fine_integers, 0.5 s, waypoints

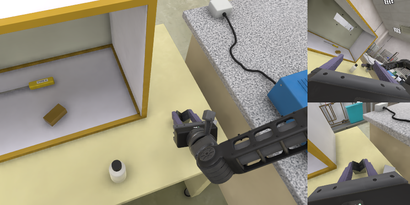R 394 -484 48, 57 -56 -60, -70 -71 0, 41. L 417 86 265, 36 -93 -7, -83 -36 42, 110. Camera 284 -86 771, 25 -45 -86, -82 -57 7
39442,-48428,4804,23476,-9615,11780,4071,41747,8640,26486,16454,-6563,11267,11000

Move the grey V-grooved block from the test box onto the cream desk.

39862,-48697,2901,23425,-9615,11869,3099,41752,8658,26477,16445,-6566,11278,11000
